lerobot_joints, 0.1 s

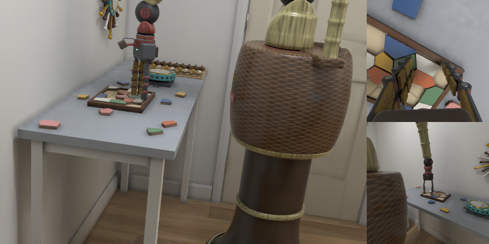R joints 12 27 38 98 1 17 149, 511 -99 55, 1 0 -100, -31 95 0, 57. Torso joints 309. Base. Camera 601 1467 457, -15 -94 -30, -99 13 10
{"j1.pos": 11.9, "j2.pos": 27.1, "j3.pos": 37.5, "j4.pos": 98.0, "j5.pos": 0.7, "j6.pos": 16.8, "j7.pos": 149.4, "grip.pos": 43, "t1.pos": 308.7, "forward.pos": 0.0, "left.pos": 0.0, "turn_left.pos": 0.0}

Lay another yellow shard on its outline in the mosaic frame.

{"j1.pos": 14.7, "j2.pos": 24.8, "j3.pos": 38.0, "j4.pos": 100.4, "j5.pos": 0.8, "j6.pos": 16.3, "j7.pos": 141.5, "grip.pos": 40, "t1.pos": 308.7, "forward.pos": 0.0, "left.pos": 0.2, "turn_left.pos": 0.0}
